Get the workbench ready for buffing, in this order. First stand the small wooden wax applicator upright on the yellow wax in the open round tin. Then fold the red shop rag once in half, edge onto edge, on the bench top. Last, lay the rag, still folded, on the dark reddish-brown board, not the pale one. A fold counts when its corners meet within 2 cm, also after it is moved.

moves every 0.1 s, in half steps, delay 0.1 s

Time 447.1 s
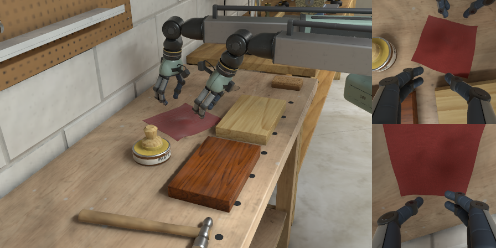C528 R480638559487599507429496430045t500468646i512530647m488531646e512578548 L511630517462590520553504584045t500532646i512470647m488470647e556575493

R500498489496530501500 L526454417502460482500
R499500487494538500500 L522460424502460482500
R499500487494544500500 L519470433503460483500
R499500484494546500500 L514474440503458486500
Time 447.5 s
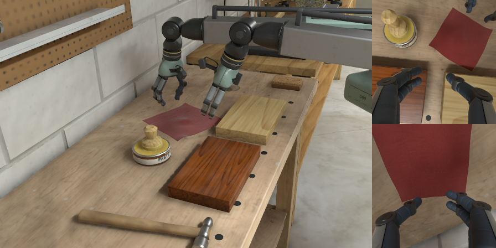C528 R480638557488599506416493446048t500467646i512532647m488532646e511578547 L515623503468594513532498595048t500533646i512468647m488468647e557568485

R499500484494546503500 L513480444503458486500
R499500484494546503500 L513482449503458486500
R500500486494546503500 L510484452503458486500
R500500483494546500500 L508486454505458487500
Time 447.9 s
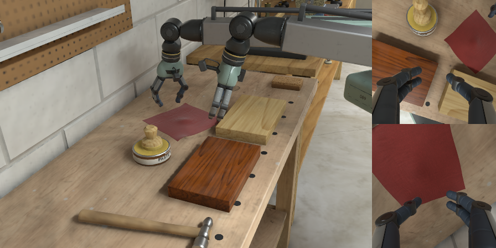C528 R480639555489599506404491472048t500467646i512532647m488532646e511578545 L517620494473596508506494600048t500533646i512468647m488468647e556564480

R500500483494546500500 L508486454505458487500
R500500483494548500500 L510488455505458487500
R499500484496548501500 L510486455505458487500
R500500486496548501500 L510488455505458487500
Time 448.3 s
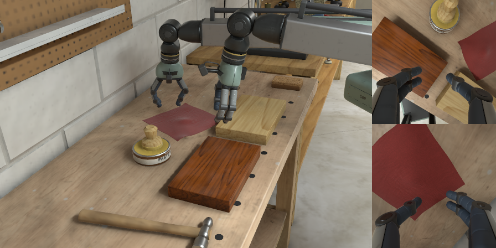C528 R480639552491599506400491501048t500467646i512532647m488532646e510578543 L519618486479598504480491598048t500533646i512468647m488468647e555562475

R500500486496546501500 L510486455505458487500
R500500486496546501500 L507488455503460489500
R499500484496546501500 L507488463502466490500
R499500484496546501500 L506492472503474492500
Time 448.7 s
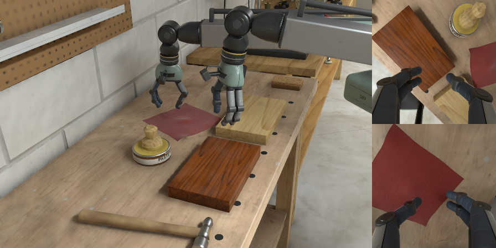C528 R479639550492599506405490529048t500467646i512532647m488532646e509579541 L520616479485599502457491590048t500533646i512468647m488468647e553559470

R500500486496546501500 L505494482
R502500484496546501500
R502500484496546498500 L502498496500498500500
R500500483496546498500
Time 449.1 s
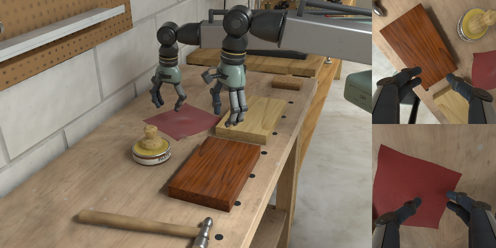C528 R479640547493600505416491554048t500467646i512532647m488532646e509579539 L521616477487599503451491587048t500533646i512468647m488468647e552559468

R499500484497548500500
R500500486497548500500
R500500486499548501500
R500500486497546500500
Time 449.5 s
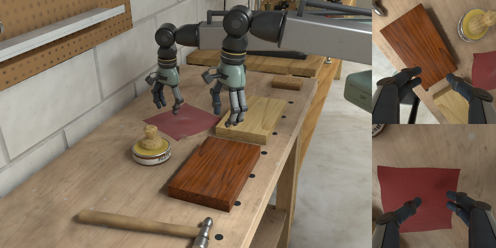C528 R479640545495600505435492576048t500467646i512532647m488532646e507579537 L520616477487599502451492586048t500533646i512468647m488468647e552559468

R502500484496546501500
R502498484496546501500
R502500484499546501500
R500500483499546501500
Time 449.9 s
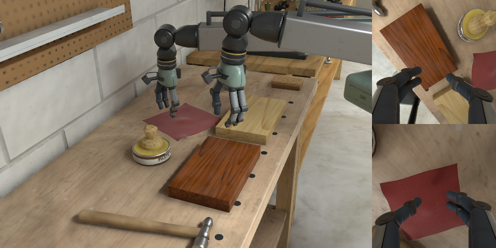C528 R479641542495600505459494591048t500467646i512532647m488532646e507579535 L520616477487599502451492587048t500533646i512468647m488468647e552559468

R499500484499546499500
R500500486497548500500
R500500486497548500500
R502500484499548501500
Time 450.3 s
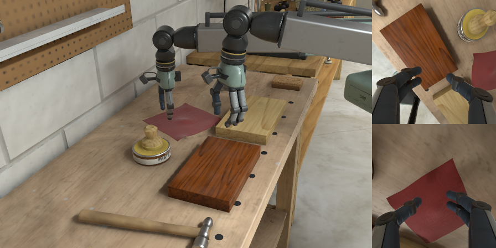C528 R479641540497600505487495599048t500467646i512532647m488532646e506580533 L520616477487599502451492587048t500533646i512468647m488468647e552559468

R502500484500546500500
R502500484500546500500
R502500484500546500500
R502498484499546501500
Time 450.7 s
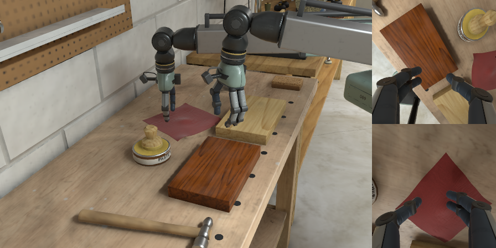C528 R479642537498600505515495599048t500467646i512532647m488532646e505580531 L520616477487599502451492587048t500533646i512468647m488468647e552559468

R500498486499546501500
R500500486500548500500
R500500486500548500500
R502500484500548500500
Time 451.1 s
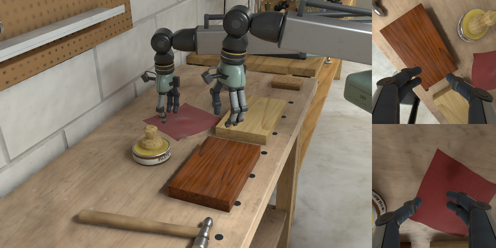C528 R479642535499600505542496591048t500467646i512532647m488532646e505581529 L520616477487599502451492587048t500533646i512468647m488468647e552559468

R502500484500546500500
R502500484500544500500
R502500487500538500500
R502498490500530500500
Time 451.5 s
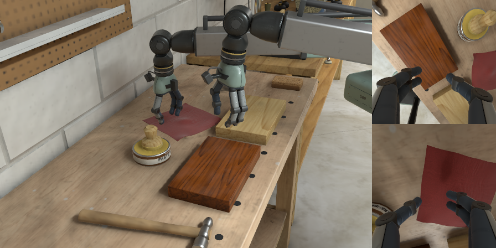C528 R479642533501600505565496576048t500467646i512532647m488532646e504581527 L520616477487599502451492587048t500533646i512468647m488468647e552559468

hold
R502498496500508500500
hold
hold
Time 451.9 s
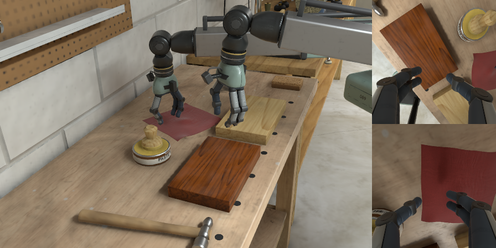C528 R480642532501600505571496571048t500467646i512532647m488532646e504581526 L520616477487599502451492587048t500533646i512468647m488468647e552559468

hold
R511498514t500488500i500512500m500511500
R522500526497504500500t500476500i500524500m500523500
R532502539497506500500m500522500
R536502543497508500500
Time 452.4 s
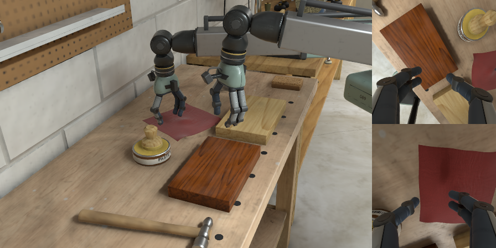C528 R482643535501600504571496570076t500453646i512546647m488545647e507581530 L520616477487599502451492587048t500533646i512468647m488468647e552559468

R536502546499506499500
R536504543499506499500
R530510538499506499500
R523518527m500501500
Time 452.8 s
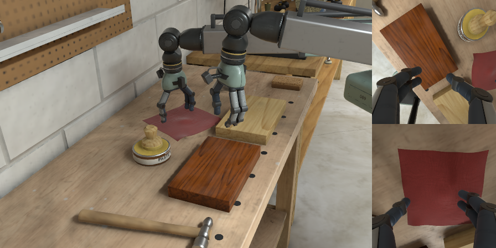C528 R488644543502600503574497567094t500444646i512555647m488555647e512582537 L520616477487599502451492587048t500533646i512468647m488468647e552559468

R515524516
R507528507
R503520500
hold
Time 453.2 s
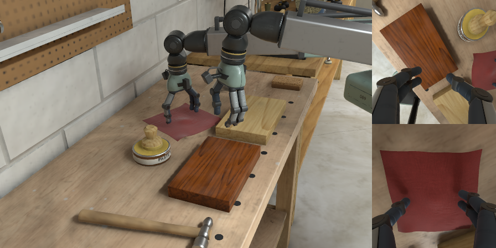C528 R490648546502600502575497566095t500443646i512555647m488556647e513586539 L520616477487599502451492587048t500533646i512468647m488468647e552559468

hold
hold
hold
R501500499
R501502499
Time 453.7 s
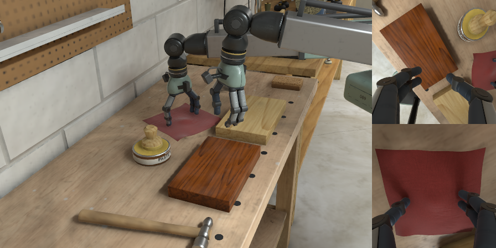C528 R490649546502600502575497566095t500443646i512555647m488556647e514587539 L520616477487599502451492587048t500533646i512468647m488468647e552559468

R501504499
R501504499
R501506499
hold
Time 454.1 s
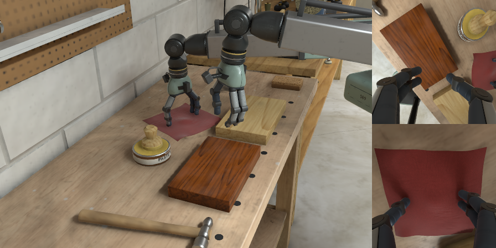C528 R490649546502600502575497566095t500443646i512555647m488556647e514587539 L521616477487599502451492587048t500533646i512468647m488468647e552559468

Rt500499500
hold
hold
R500504500500500497500
R499504499497500500500t500499500
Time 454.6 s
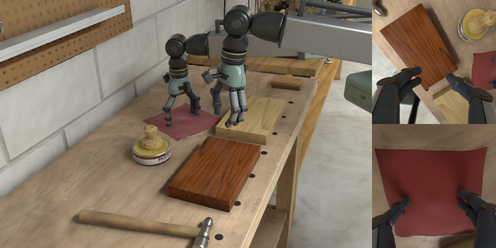C528 R490650546501600502575498566095t500443646i512555647m488556647e514587540 L521616477487599502451492587048t500533646i512468647m488468647e552559468

hold
R501504499499498501500
R503502500500494500500
R507502502500490500500
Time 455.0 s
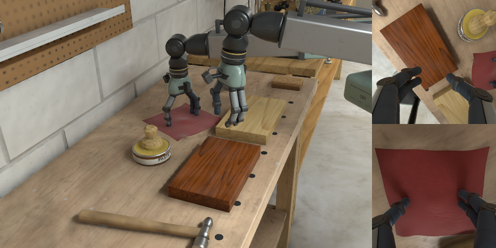C528 R490650545500600500574500567096t500443646i512556647m488556646e515587540 L521616477487599502451492587048t500533646i512468647m488468647e552559468

R508504503501484499500
R511502506501478499500 L500498500
R511502506500474500500
R514504506500474500500t500501500
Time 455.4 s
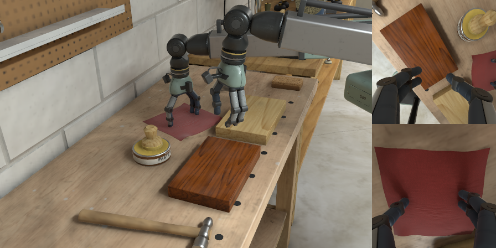C528 R491650546500600501566499575097t500441645i512556647m488556646e516587541 L521616477487599502451492587048t500533646i512468647m488468647e552559468

R514504506500476500500
R511502506500480500500
R507502504500486500500
Rt500502500
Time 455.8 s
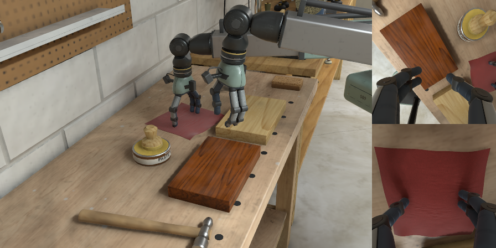C528 R493650547500600501557499582097t500442645i512556647m488555646e518587541 L521616477487599502451492587048t500533646i512468647m488468647e552559469

Ri500501500
Rm500501500
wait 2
R501490501
R501482501
R501480501
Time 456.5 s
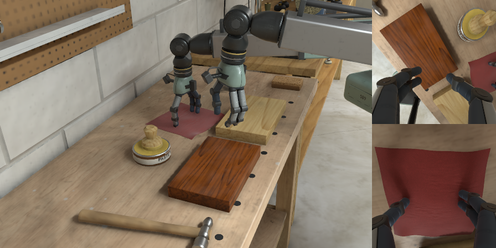C528 R493649547500600501556499583096t500443645i512556647m488556646e518586541 L520616477487599502451492587048t500533646i512468647m488468647e552559469

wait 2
Rt500499500i500499500
hold
R500494497t500506500i500494500m500494500
R499482493t500512500i500488500m500488500
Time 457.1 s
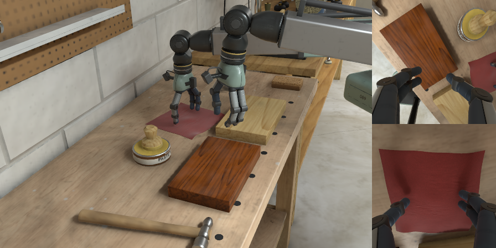C528 R493647547500600501556499583096t500443645i512556647m488556646e518585541 L520616477487599502451492587048t500533646i512468647m488468647e552559469

R493470487i500488500m500488500
R481472471501502499500t500508500i500488500m500488500
R470484457t500505500i500488500m500488500
R463494447503504497500t500504500i500488500m500488500
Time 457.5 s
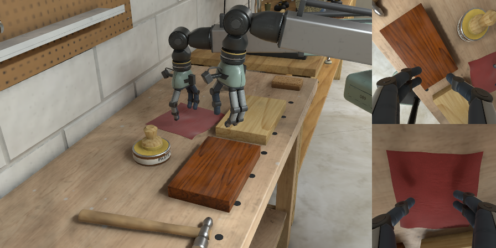C528 R491644544501600501556499583071t500455645i512543647m488543646e515582538 L520616477487599502451492587048t500533646i512468647m488468647e552559469

R460498444t500505500i500495500m500495500
R460498444501504499500t500508500i500495500m500495500
R462500445501504499500t500502500i500498500m500498500
R470510457t500506499i500494499m500494499
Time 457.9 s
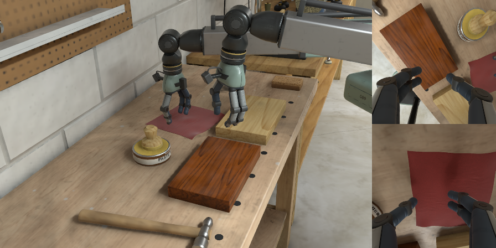C528 R485644535502600502558497582056t500461645i512534647m488534647e507582529 L520616477487599502451492587048t500533646i512468647m488468647e552559469

R480520470t500505500i500498500m500498500
R491528484
R496528493t500502500i500499500m500499500
R500520497t500506499i500495499m500494499
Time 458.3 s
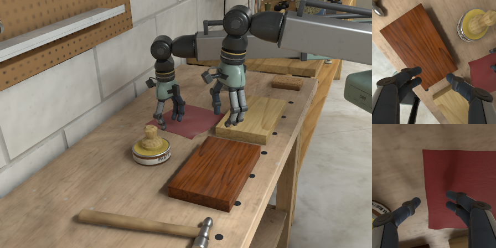C528 R481647530502600503559496581048t500466645i512531646m488532646e504586526 L520616477487599502451492587048t500533646i512468647m488468647e552559469

Rt500501500i500501500m500501500
R501500499501500501500
Rt500498501m500503501
hold
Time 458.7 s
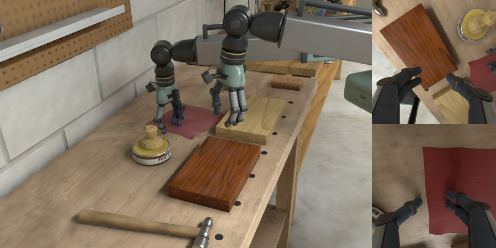C528 R481649530502600503559496581046t500468645i512531646m488531646e505587526 L520616477487599502451492587048t500533646i512468647m488468647e552559469

hold
R500500500
R500504500
R501506499
R501508499
hold
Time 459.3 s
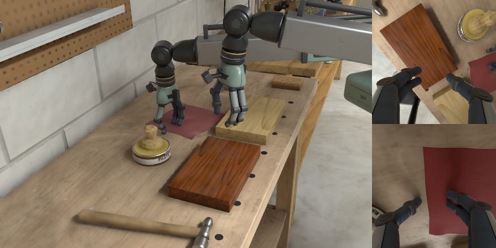C528 R481650530501600503559497581048t500467645i512532646m488532647e505587526 L521616477487599502451492587048t500533646i512468647m488468647e552559469

hold
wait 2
R501506501497500500500
hold
hold
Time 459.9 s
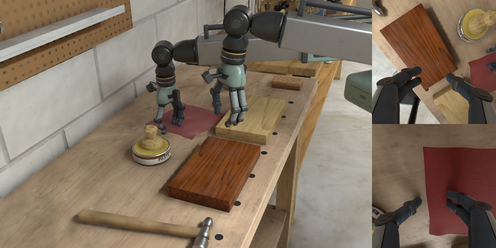C528 R481650530501600501559498581048t500467645i512532646m488532647e505587527 L521616477487599502451492587048t500533646i512468647m488468647e552559469

Rm500501500
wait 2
Rt500512500i500489500m500489500
hold
R501506499t500512500i500488500m500488500
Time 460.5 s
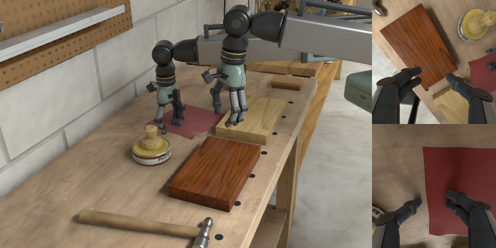C528 R481650530501600501559499581036t500473646i512526646m488526646e505587527 L521616477487599502451492587048t500533646i512468647m488468647e552559469

Rt500503499i500498500m500498500
Rt500507498i500495499m500495499
Rt500512496i500492498m500492498
Rt500514496i500491498m500491498
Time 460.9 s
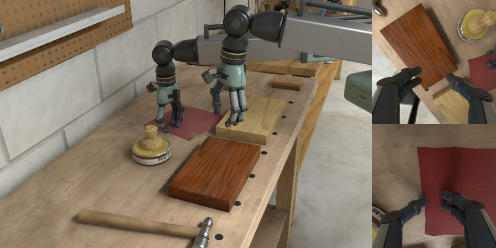C528 R481650530501600501559498581022t500481644i512520645m488520645e505587527 L521616477487599502451492587048t500533646i512468647m488468647e552559469

Ri500492498m500492498
Rt500507498i500493499m500494499
Rt500503500i500496500
R501500499t500500501i500499501m500499501
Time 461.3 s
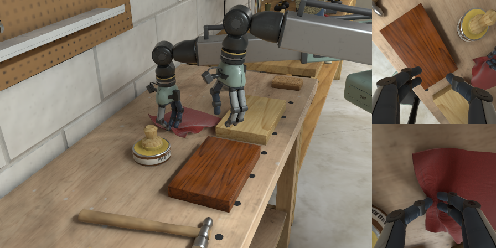C528 R481650530501600501559498581006t500489642i512512644m488512644e505588527 L521616477487599502451492587048t500533646i512468647m488468647e552559469

Rt500498502i500501501m500501501
hold
Rm500500501
Rt500499501i500501501m500501501
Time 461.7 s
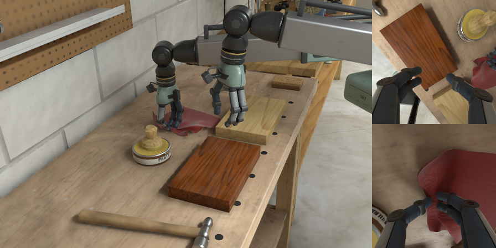C528 R481650530501600501559498581007t500488643i512512645m488512644e505588527 L520616477487599502451492587048t500533646i512468647m488468647e552559469

Rt500498501i500502501
Rm500502501
Rt500498501i500502501
Rt500497501
Rm500502501
Rt500501500i500500501m500500501
Rt500506498i500496499m500496499
Rt500510496i500493498m500493498
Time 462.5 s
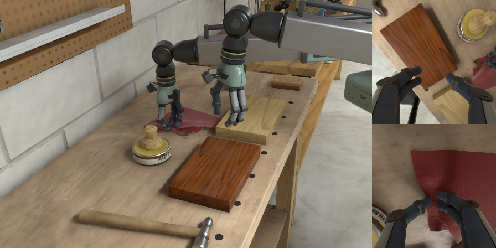C528 R481650530501600501559498581009t500487644i512512645m488513645e505587527 L521616477487599502451492587048t500533646i512468647m488468647e552559469

Rm500493498
Rt500508497i500494498m500494498
Rm500495499
Ri500494499
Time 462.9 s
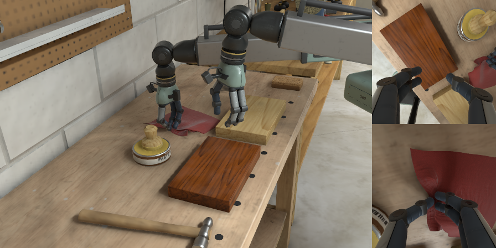C528 R481650530501600501559498581000t500493642i512509644m488507644e505588527 L520616477487599502451492587048t500533646i512468647m488468647e552559469

Rt500504499m500497499
Rt500504499i500496499m500496499
hold
R500496497t500503499i500497499m500496499
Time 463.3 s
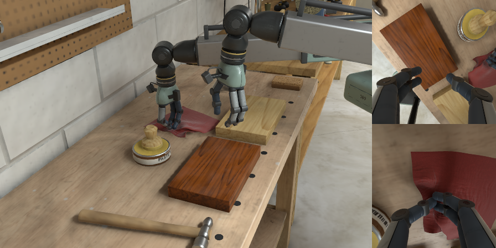C528 R481650530501600501559498581000t500497641i512505644m488505643e505588527 L520616477487599502451492587048t500533646i512468647m488468647e552559469

R499486496t500504499i500496499
R493476490
R489470483499500501500m500497499
R485474478496500504500t500504498i500495499m500496499
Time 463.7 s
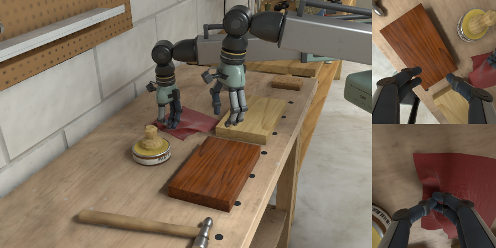C528 R480648529501600501559498581000t500497642i512505644m488504644e504585526 L520616477487599502451492587048t500533646i512468647m488468647e552559469

R485480476494500506500
R486486480494500506500t500497504i500500503m500501503
Ri500500502m500500503
Rt500499501i500499500m500500501
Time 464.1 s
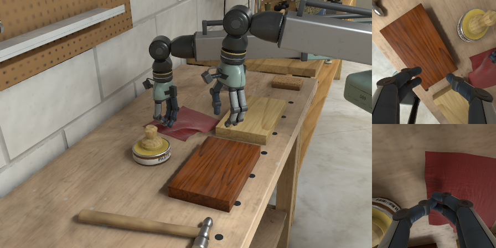C528 R478645525499600498559502581000t500496643i512505646m488505646e504583524 L520616477487599502451492587048t500533646i512468647m488468647e552559469

Rt500507497i500493497m500494497
Rt500507497m500494497
R501494499t500503499i500497499m500498499
R501484499t500486503i500514502m500514502
R504476499t500465503i500529503m500530503
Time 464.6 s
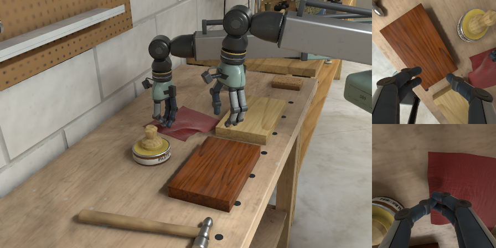C528 R477645525498600498559503581000t500497644i512504646m488504646e504583524 L520616477487599502451492587048t500533646i512468647m488468647e552559469

R510476499500502500500t500460502i500543500m500543500
R518482499i500534499m500535499
R524490499501504499500t500480498i500522498
R527496499
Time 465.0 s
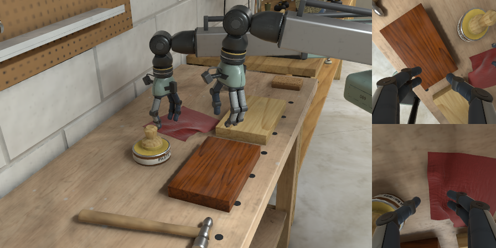C528 R479641525498600498559503580068t500458647i512542647m488543647e506580524 L520616477487599502451492587048t500533646i512468647m488468647e552559469

R527498499501504499500
R528498501501504499500
R528498501501504499500i500501500
R528498501501504499500
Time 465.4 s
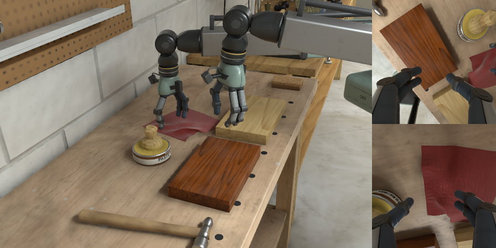C528 R484641525499600499561502579081t500450646i512548647m488549647e510580524 L520616477487599502451492587048t500533646i512468647m488468647e552559469

R527500499501504499500
R527500499501504499500
R527500499501504499500
R527498499
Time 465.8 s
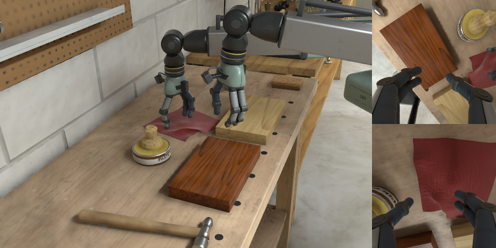C528 R488641526500600500563501577081t500450646i512548647m488549647e514580524 L520616477487599502451492587048t500533646i512468647m488468647e552559469

R527498499501504499500
R527498499
R527498499501504499500
R527500499501504499500
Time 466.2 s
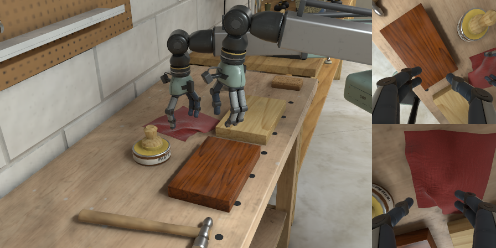C528 R493642526500600500565500576081t500450646i512548647m488549647e519580523 L520616477487599502451492587048t500533646i512468647m488468647e552559469

R527500499501504499500
R523498501
R514498500
hold
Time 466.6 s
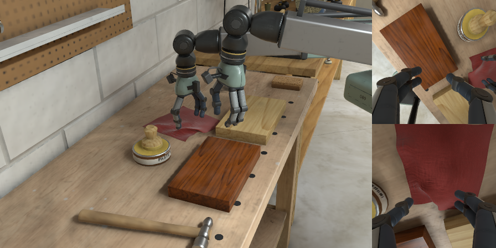C528 R497642526501600501566499575081t500450646i512548647m488549647e522580523 L520616477487599502451492587048t500533646i512468647m488468647e552559469

hold
R501512499
R501526499501498499500
R503538497
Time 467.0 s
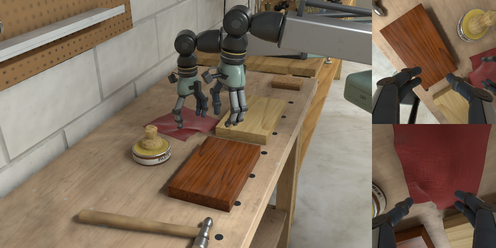C528 R498643526501600501566499575081t500450646i512548647m488549647e522582523 L520616477487599502451492587048t500533646i512468647m488468647e552559469

R501538499503498500500
R501526499
hold
R501500499500498500500
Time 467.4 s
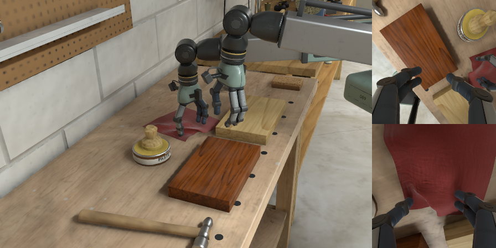C528 R498649526501600502565498576081t500450646i512548647m488549647e522587523 L520616477487599502451492587048t500533646i512468647m488468647e552559469

hold
hold
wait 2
R501500499
hold
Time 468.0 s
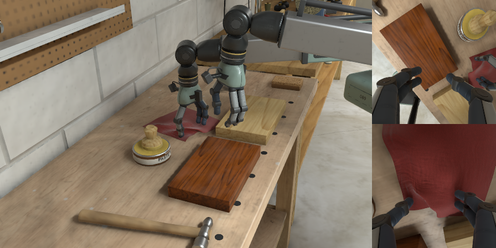C528 R498649526501600502565498576081t500450646i512548647m488549647e522587523 L520616477487599502451492587048t500533646i512468647m488468647e552559469

R501502499
hold
R500502500
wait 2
R503500500t500493500i500506500m500506500
